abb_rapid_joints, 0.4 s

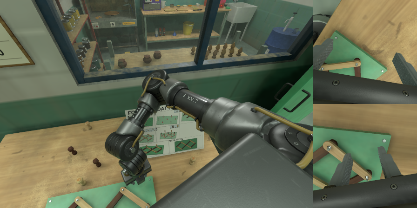R joints 77 3 -117 119 -72 -25 27, 308 -66 101, 0 0 -100, -2 -100 0, 47. L joints 93 74 -122 125 -65 -16 -125, 330 450 163, 0 0 -100, 99 13 0, 110. Torso joints 893. Base. Camera 117 -41 769, 59 -36 -72, -52 -85 0
T_ROB_R: MoveAbsJ [76.7,2.9,-116.8,119.3,-71.8,-24.8,26.6], vmax, fine, tool0;
T_ROB_R: g_MoveTo 47.2;
T_ROB_L: MoveAbsJ [92.9,73.7,-121.9,125.1,-65.3,-15.6,-125.1], vmax, fine, tool0;
T_ROB_L: g_MoveTo 110.0;
Set_torso [892.9];
Set_base [0.0,0.0,0.0];

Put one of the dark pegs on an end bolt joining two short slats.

T_ROB_R: MoveAbsJ [78.5,7.0,-121.0,123.8,-68.1,-27.1,36.8], vmax, fine, tool0;
T_ROB_L: MoveAbsJ [92.8,73.6,-121.9,125.1,-65.2,-15.8,-124.9], vmax, fine, tool0;
Set_base [-0.1,0.0,0.0];
